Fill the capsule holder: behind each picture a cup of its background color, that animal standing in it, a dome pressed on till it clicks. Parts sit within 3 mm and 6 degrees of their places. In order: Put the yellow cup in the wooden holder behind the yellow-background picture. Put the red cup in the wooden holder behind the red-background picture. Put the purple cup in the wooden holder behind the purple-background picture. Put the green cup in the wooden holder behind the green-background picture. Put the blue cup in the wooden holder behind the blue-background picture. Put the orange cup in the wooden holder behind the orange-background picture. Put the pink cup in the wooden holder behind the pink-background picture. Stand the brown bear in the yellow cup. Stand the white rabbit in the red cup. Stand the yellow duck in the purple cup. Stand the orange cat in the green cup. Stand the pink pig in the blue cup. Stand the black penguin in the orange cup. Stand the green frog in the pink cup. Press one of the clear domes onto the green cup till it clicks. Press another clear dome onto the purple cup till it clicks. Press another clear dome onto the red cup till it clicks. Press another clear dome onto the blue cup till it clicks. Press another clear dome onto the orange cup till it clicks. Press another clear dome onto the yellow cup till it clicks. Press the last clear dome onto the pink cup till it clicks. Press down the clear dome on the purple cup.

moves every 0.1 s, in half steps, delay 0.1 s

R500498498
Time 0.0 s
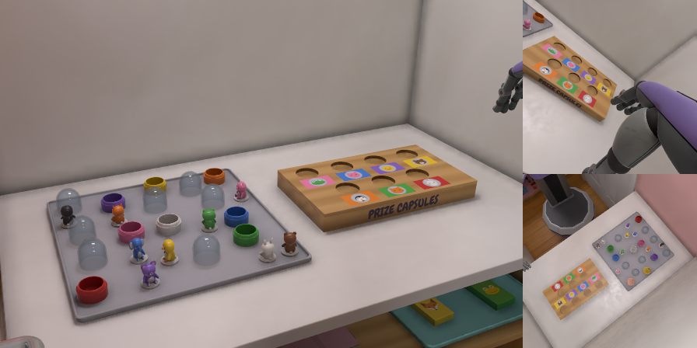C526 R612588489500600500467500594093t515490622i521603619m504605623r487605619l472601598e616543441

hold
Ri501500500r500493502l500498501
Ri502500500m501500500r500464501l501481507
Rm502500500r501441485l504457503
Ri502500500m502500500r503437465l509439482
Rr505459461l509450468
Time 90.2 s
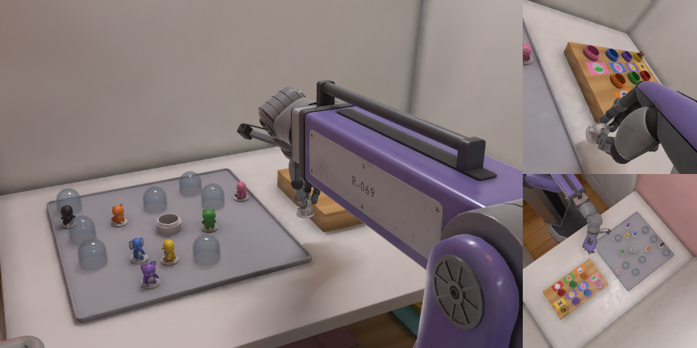C526 R522627489500600499554501584011t515534622i524561622m506558623r492529571l483531563e519575441

R587492572502484500500r500500497
R586492570502484500500
R586492570502484500500
R587492572502484500500
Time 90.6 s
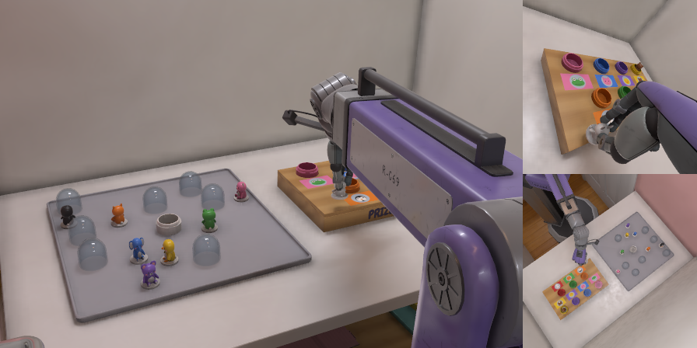C526 R540626504500600499544501590011t515534622i523561623m506558623r492529569l483531562e535574453

R587490572502484500500
R587490574502484500500
R585490573502484500500
R587492572502482500500
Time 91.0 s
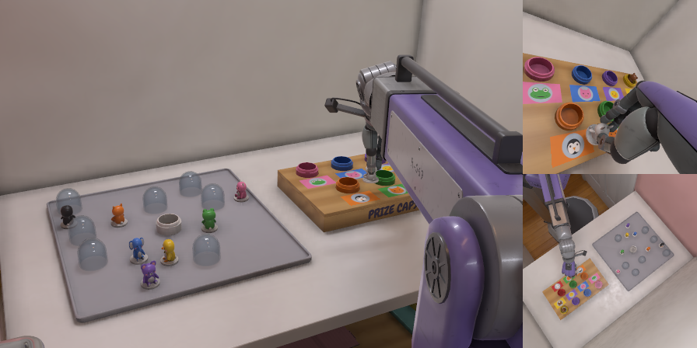C526 R557624519499600499534501594010t515534622i523561623m506558623r492529569l483531561e552573466

R587492572502484500500
R584494571502484500500
R579500566502486500500
R571508555502486500500
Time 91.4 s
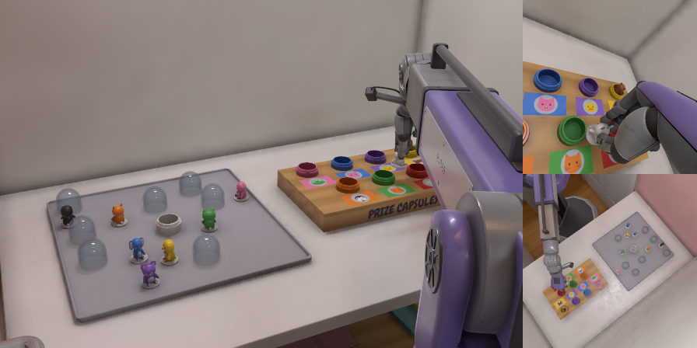C526 R575623534500600500522501598010t515534622i523561623m506558623r492529569l483531561e570572481

R548516538
R525520521500496500500
hold
R502502500
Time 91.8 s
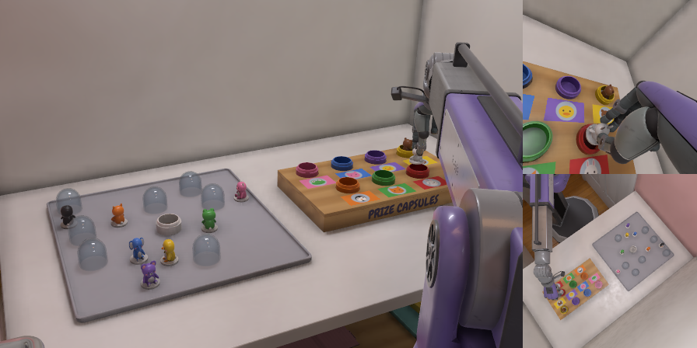C526 R586626542499600499516501599010t515534622i523561623m506558623r492529569l483531561e581574490

R498498499501500498500
hold
hold
R499500494507500496500
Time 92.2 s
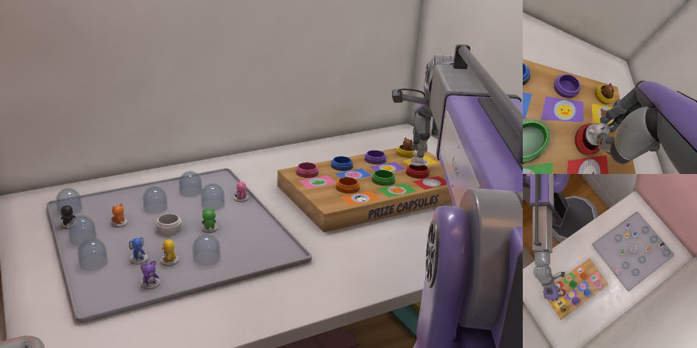C526 R586627543500600500515500599010t515534622i523561623m506558623r492529569l483531561e581575490

R496502493512500491500
R496506491514500489500
R496512493512500489500
R499520494510500491500
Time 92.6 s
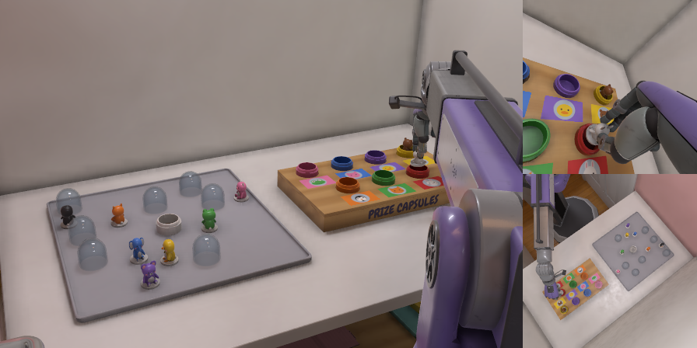C526 R586627542505600506515493599010t515534622i523561623m506558623r492529569l483531561e578577486

R497526497
R498528499
R500522498
R500510498
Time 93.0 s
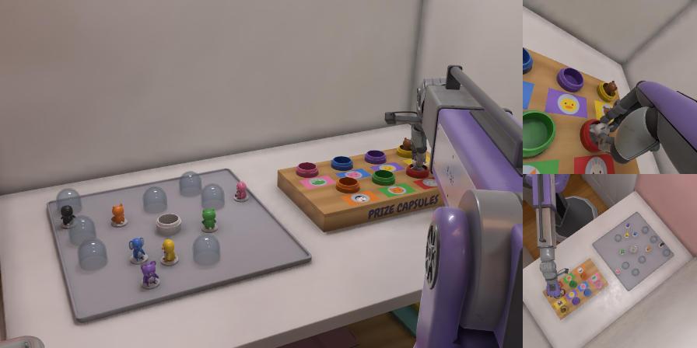C526 R586633542509599510515488598010t515534622i523561623m506558623r492529569l483531561e577583484

hold
hold
R498502499500498500500t500502500i500499500m500498500r500500499
R500502498500494500500t500499500i500499500m500499500r500500499l499500500
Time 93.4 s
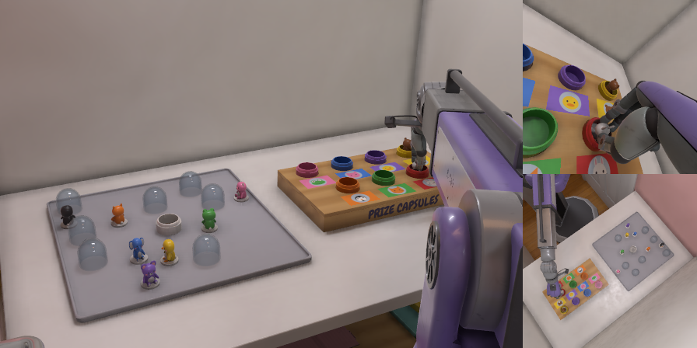C526 R586634542509599511515488598010t515534622i523561623m506558623r492529569l483531561e577584484

R500502498500494500500i500501500m500501500r499500500l499500500
R500502498500494500500r499500500l501500500
R498500499500494500500t500499500i500502500m500502499r500500501l501500500
R498500499500494500500t500498500r501500500
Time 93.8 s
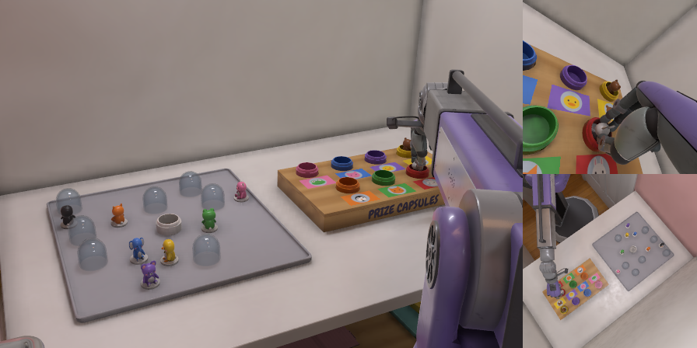C526 R586634542509599511511488599012t515533621i523562623m506559623r492529569l482531561e578584483

R500496500500496500500t500494500i500506500m500506500l500500501
R500488498t500489500i500509500m500512500r500501503l500500502
R498468499t500484500i500512500m500514500r499502505l499501504
R492446494498500500500t500483500i500511499m500513500l500501508
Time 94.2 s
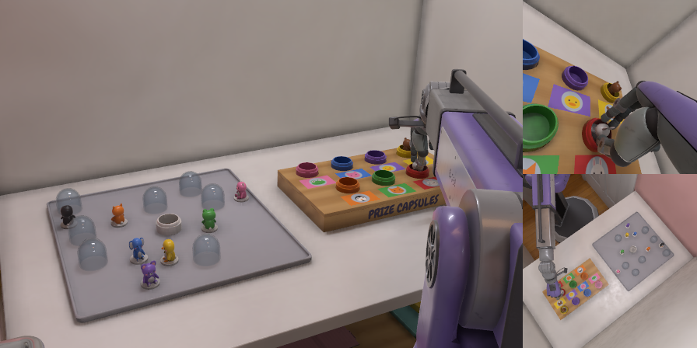C526 R586633542508599512508488599022t515529621i523567623m506565623r493529570l483531562e579584483

R472432484493500504500i500510500m500511500r499501505
R448432469489498507500t500492501i500509500m500509500
R424452458488498509500t500497501i500505500
R408476450486498511500i500503500r500500501l500501502
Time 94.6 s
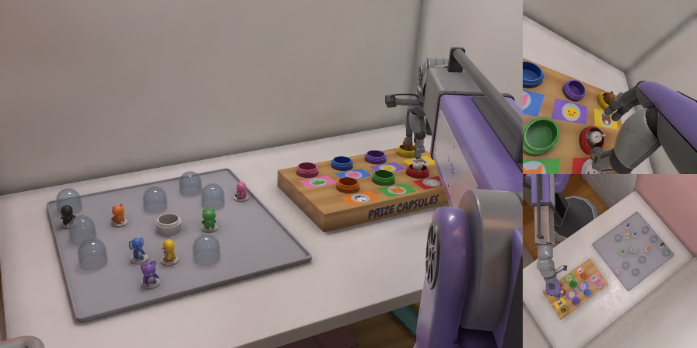C526 R580622539506600507508492599052t515513621i523580623m506580623r491531577l482532569e575573482

R403498447490498509500
R401506445493498506500
R400510443497498503500
R400508443
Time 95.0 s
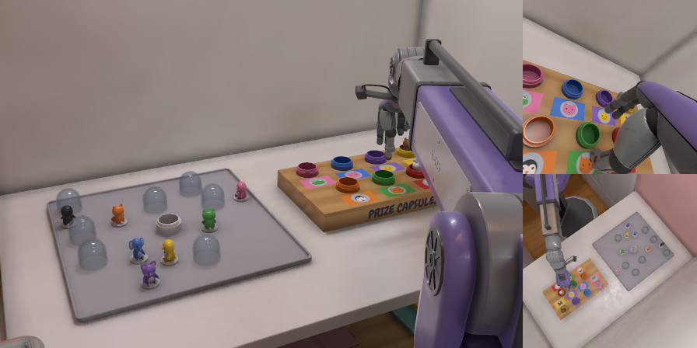C526 R561619528501600501507499600056t515512622i524583623m506583623r491531578l482532570e561569474

R400508443498498500500
R400510443
R401510445
R401510445500498502500
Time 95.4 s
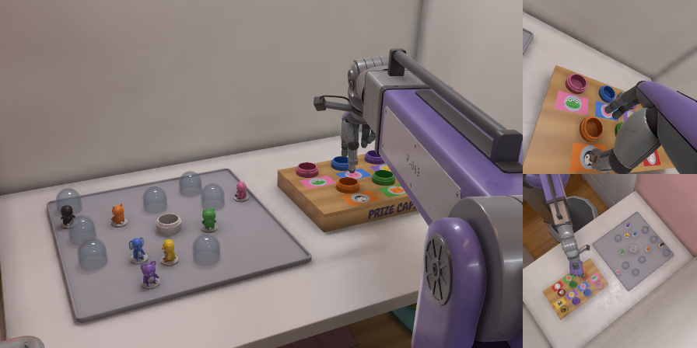C526 R541621517501600500506500600056t515512622i524583623m506583623r491531578l482532570e545571464

R403510445
R402510443500498500500
R403508445498498500500
R403508445
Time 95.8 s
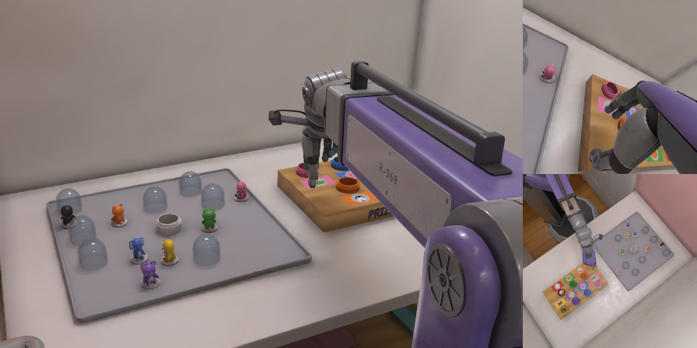C526 R521624505501600501505499600056t515512622i524583623m506583623r491531578l482532570e529573453

R403510445499498502500
R400510443500496502500
R403510445
R403510445
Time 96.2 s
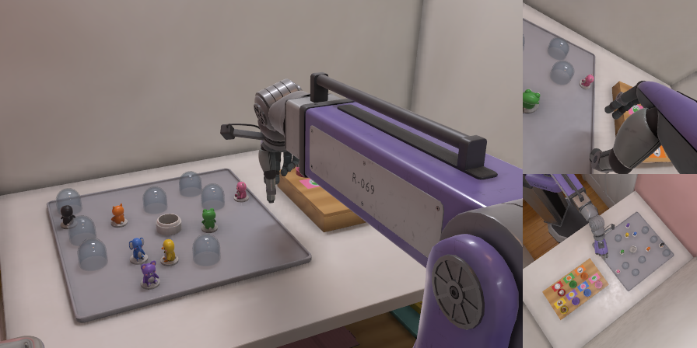C526 R501626494500600500504500600056t515512622i524583623m506583623r491531578l482532570e513574443

R403508445498498500500
R401508445
R403510445
R405510444
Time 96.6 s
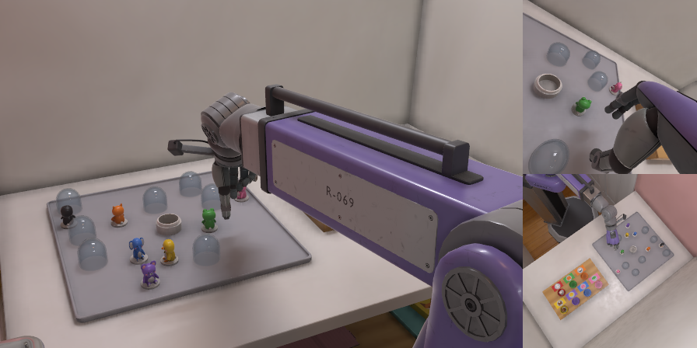C526 R480628483500600500503500600056t515512622i524583623m506583623r491531578l482532570e497576434

R410512447500498500500
R420512455
R443514468499498502500
R464512480499498502500
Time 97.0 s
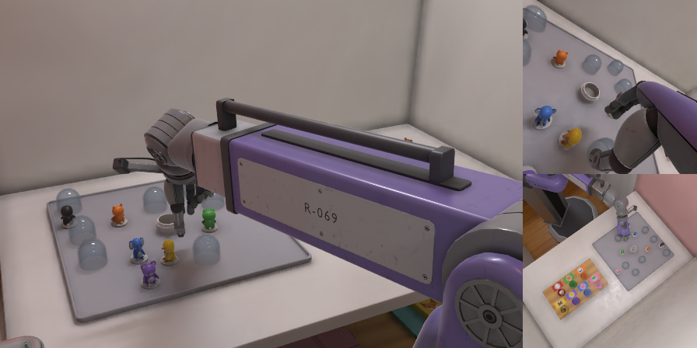C526 R462631472501600501502499600056t515512622i524583623m506583623r491531578l482532570e482578426

R486508491
hold
hold
R502498500
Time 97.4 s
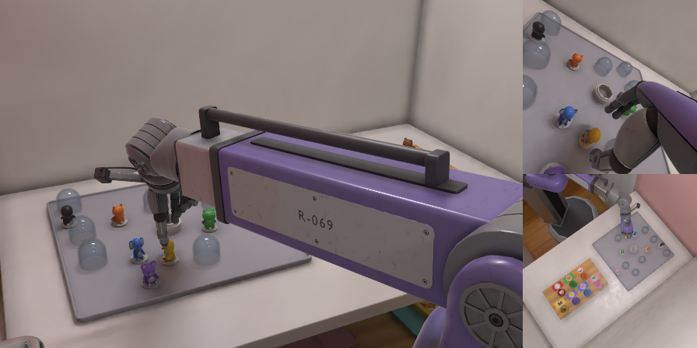C526 R457633470500600500501500600056t515512622i524583623m506583623r491531578l482532570e478580424

hold
R500506500t500505500i500498500m500497500
R500522502t500508500i500495500m500493500
R500534502t500511500i500491500m500490500
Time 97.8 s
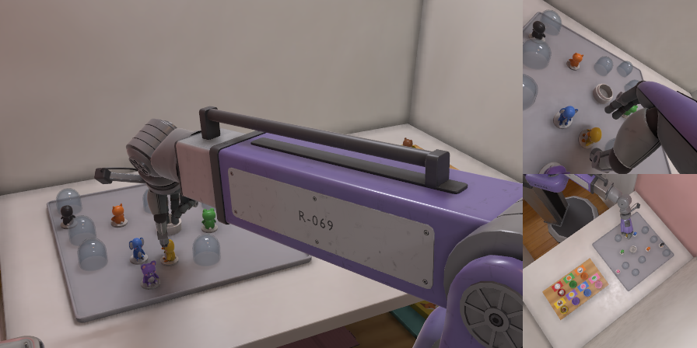C526 R457633470500600500501500600054t515514622i523583623m506582623r491531578l482532570e478580424

R502538501t500509500i500490500m500489500
R500530500i500490500m500489500
R502520500i500490500m500488500
R500510500t500503500i500490500m500488500
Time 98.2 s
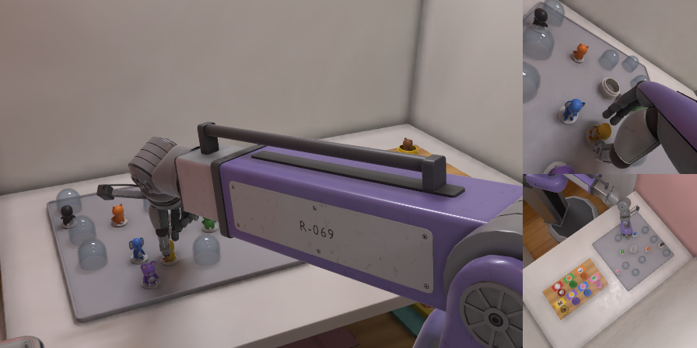C526 R457641470500600500501500600031t515524622i524571623m506569623r491531578l482532570e478586424

Rt500506500m500495500
Rt500509500i500493499m500495500
Rt500511500i500494499m500497500
Rt500503499
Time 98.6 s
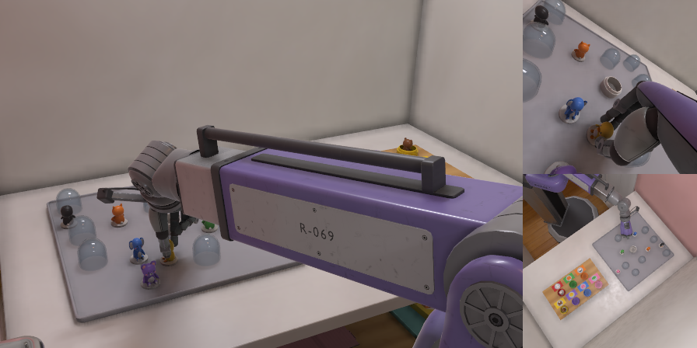C526 R457641470500600500501500600017t515529623i524562623m506560623r491531578l482532570e478587424

Rt500504498i499498500m500498499r500500498
R502500500t501506497i499497500m500497498r500499496l501499497
Rt501510497i499496499m500496498l501499496
R502490500t501509498r500499496
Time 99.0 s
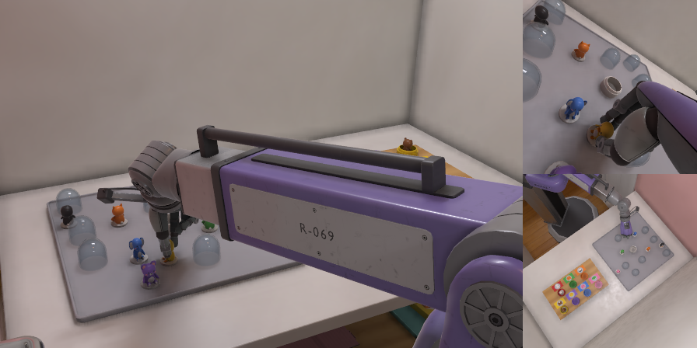C526 R457642470500600500501500600015t515530622i523561623m507559623r491531577l482532569e478587424

R502474500r500499496l501499496
R508454506
R520434516r500499496l501500497
R540430532r500499496l501500498
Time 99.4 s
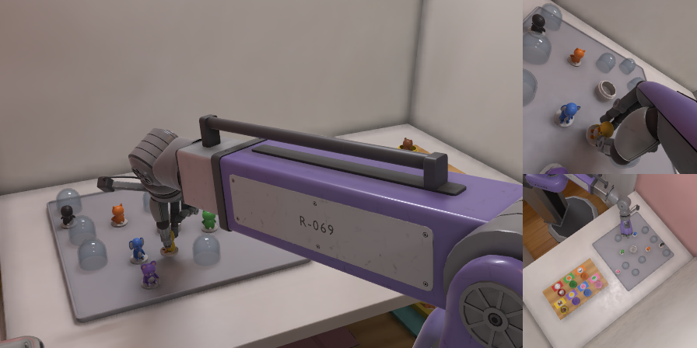C526 R458635471500600500501500600015t515530622i524561623m507559623r492530573l483531564e478583425

R563444549
R579466566r500500496l501500499
R585484573
R587494572
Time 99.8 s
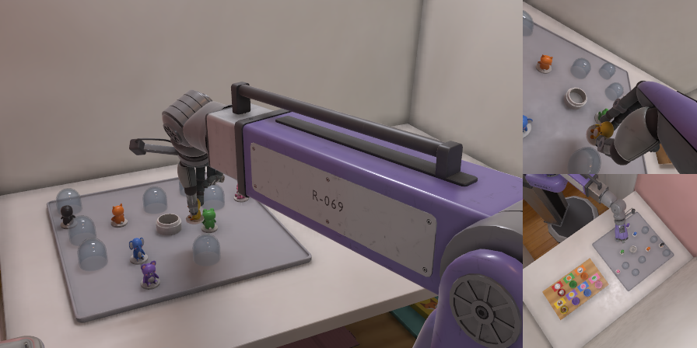C526 R471625481500600500501500600015t515531622i524561623m507559623r492529570l483531561e488574432

R587496572
R589498572
R587498572
R587498572
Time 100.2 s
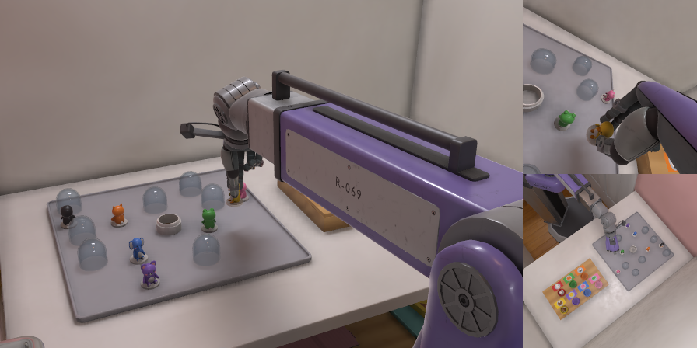C526 R488625496500600500501500600015t515531622i524561623m507559623r492529569l483531561e502573445

R587498572
R586498570
R586498570
R587496572
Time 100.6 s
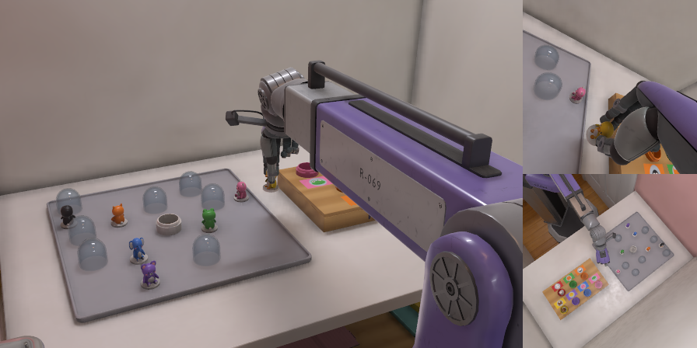C526 R506625511500600499501501600015t515531622i524561623m507559623r492529569l483531561e516573458

R586496570
R586498570
R584498571
R587498572
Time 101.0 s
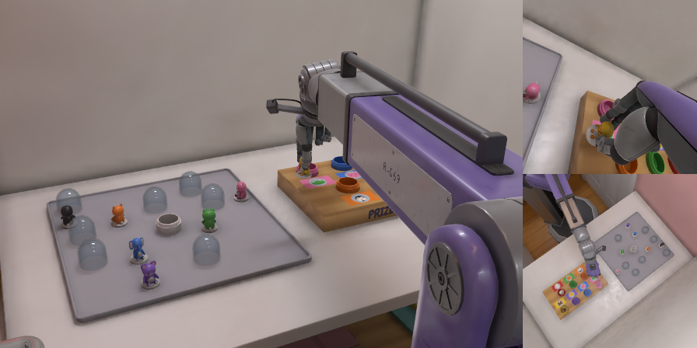C526 R523625526500600500501500600015t515531622i524561623m507559623r492529569l483531561e530573471

R586496570
R586496570
R584496571
R584498571
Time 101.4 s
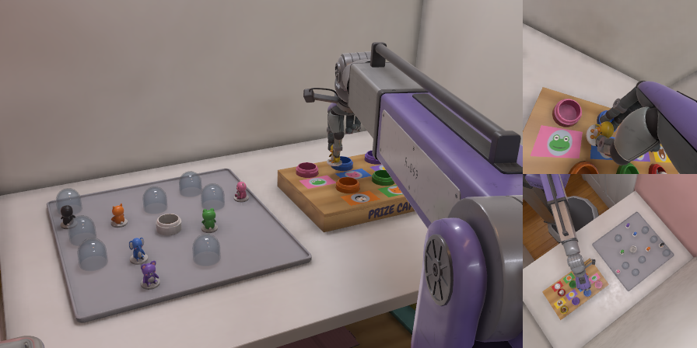C526 R541624540500600499501501600015t515531622i524561623m507559623r492529569l483531561e544573486

R586498570
R582500567
R576502562
R561504549
